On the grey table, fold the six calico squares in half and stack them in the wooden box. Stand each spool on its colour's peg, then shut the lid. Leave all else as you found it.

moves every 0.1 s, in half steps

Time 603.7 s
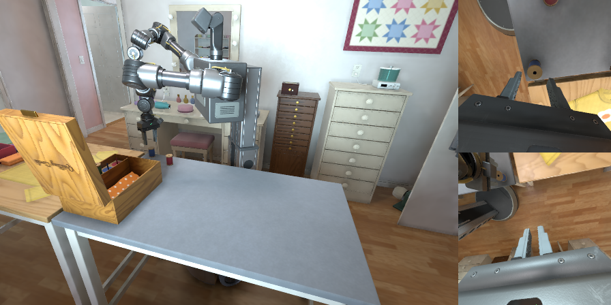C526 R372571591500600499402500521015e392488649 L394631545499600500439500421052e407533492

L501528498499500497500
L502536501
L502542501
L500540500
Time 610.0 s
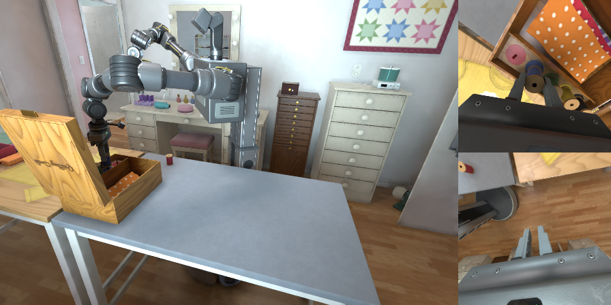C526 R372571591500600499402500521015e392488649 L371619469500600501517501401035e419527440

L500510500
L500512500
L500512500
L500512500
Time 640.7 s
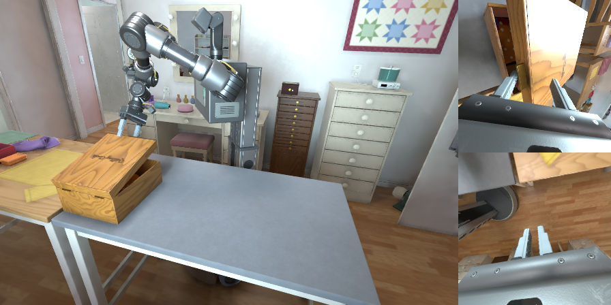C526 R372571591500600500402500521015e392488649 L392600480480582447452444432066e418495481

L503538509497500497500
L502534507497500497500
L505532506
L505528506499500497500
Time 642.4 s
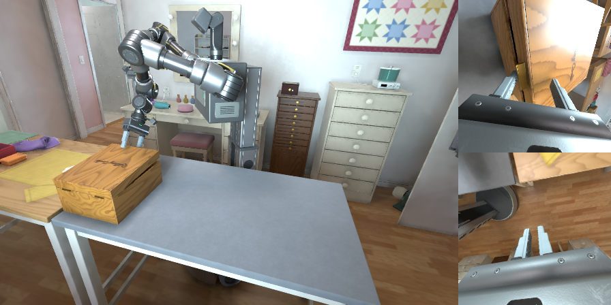C526 R372571591500600499402500521015e392488649 L392613483484581444450444434067e412508487

L503512499
L503512499
L503512499
L503512499
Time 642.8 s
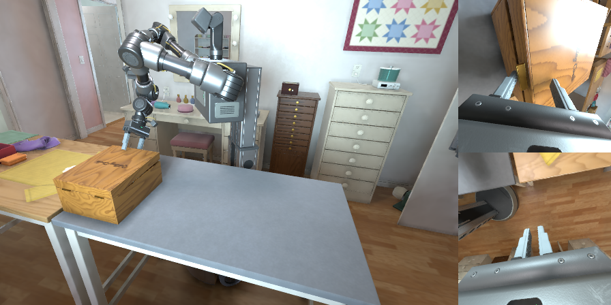C526 R372571591500600499402500521015e392488649 L393616483484581444450444434066e411510488

L502512501499500497500
L500510500
L500510500
L500510500
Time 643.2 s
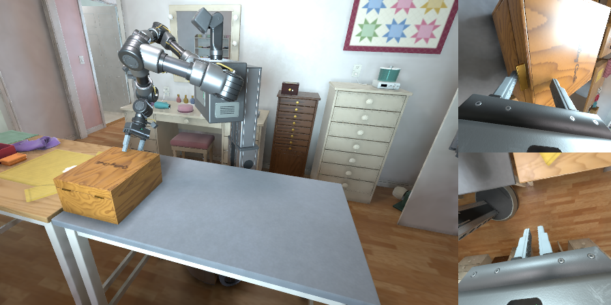C526 R372571591500600499402500521015e392488649 L393618483485581443449444434066e410513488

hold
L500504500
L500504500
L500504500
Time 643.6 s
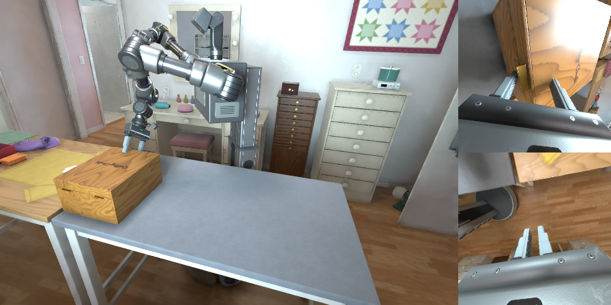C526 R372571591500600499402500521015e392488649 L393619483485581443450444434066e410514488

hold
hold
R500500500500500500540 L501502504500500500540
R500500500500500500540 L503504509500500500540
R500500500500500500540 L504502514500500500540
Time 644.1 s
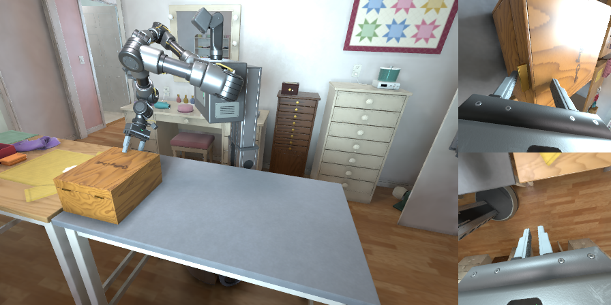C526 R372571591500600499402500521022e392488649 L393619483484580443450444434067e410514489

R500500500500500500540 L505498516502502501540
R500500500500500500540 L505486518502500501529
R501500498500500500540 L507474523
R501498498500500500540 L509458530
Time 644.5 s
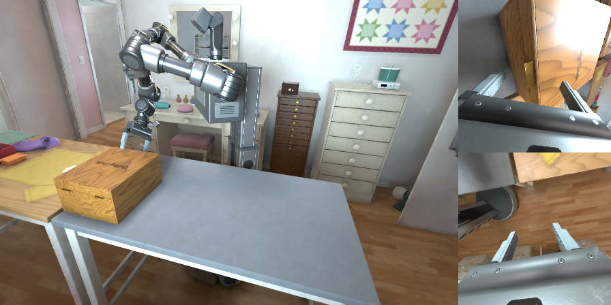C526 R372571591500600500402501521079e392488649 L394617487484581444450444434110e411512491

R502498501500500500531 L510444535
L511432537
L511424537
R500500500 L511420533e535430523
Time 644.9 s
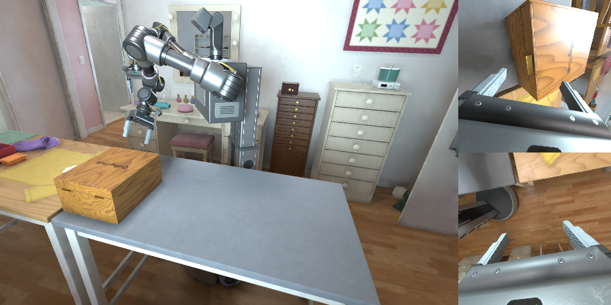C526 R373571591500600499402501521110e392488649 L396604495484581444450444434110e415503495

L509416526e541424523
L507418519e540430513
L503424511e535442501
L500440506
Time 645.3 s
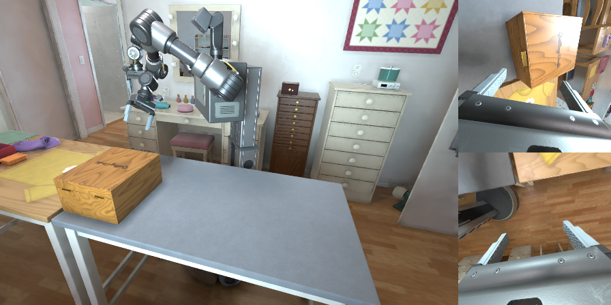C526 R372571591500600499402501521110e392488649 L397588499484581444450444434110e422489498

L499456502
L500476500
hold
hold
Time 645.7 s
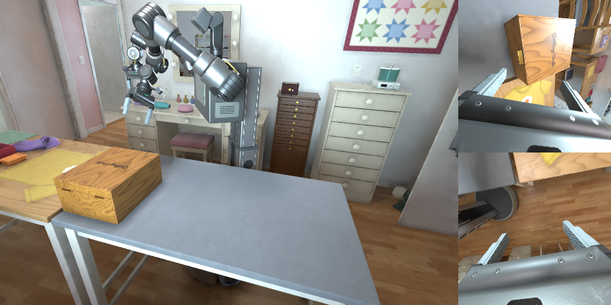C526 R372571591500600500402501521110e392488649 L397582499484581444450444434110e425485497

hold
hold
hold
hold
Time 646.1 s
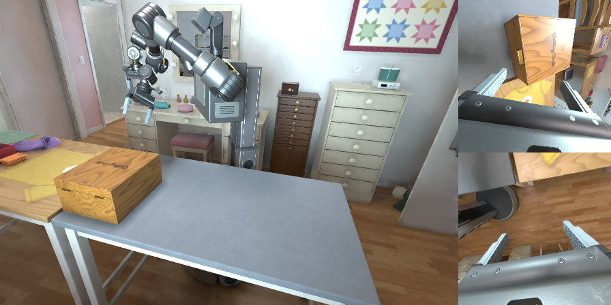C526 R372571591500600499402501521110e392488649 L397582499484581444450444434110e425485497

hold
hold
hold
hold
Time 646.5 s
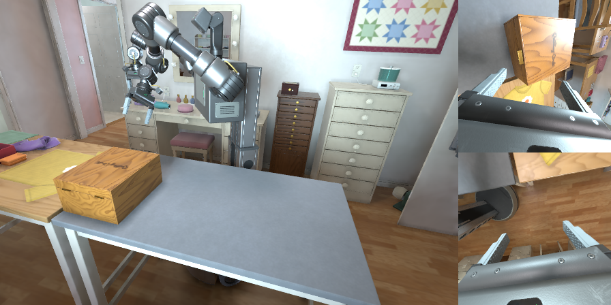C526 R372571591500600499402501521110e392488649 L397582499484581444450444434110e425485497

done
